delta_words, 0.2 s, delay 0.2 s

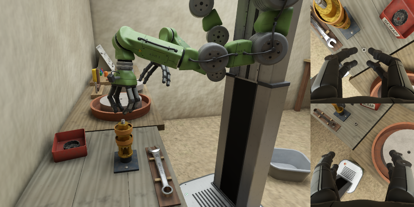R -9 241 938, -29 82 -49, -78 9 62, 126, tips 18 -74 147, 18 74 147, -18 74 147, -18 -74 147. L -124 285 684, -7 98 -16, -89 1 45, 24, tips 18 21 146, 18 -19 145, -18 -20 145, -18 19 145. Base. Camera 425, 0 36 93, 100 1 0

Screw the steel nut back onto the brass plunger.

R right 0 tipaway 0 L left 2 down 63 away 28 tipaway 8 ccw 15 tipright 2 open 7t500503501i500496502m500497502r500504502 B500500500
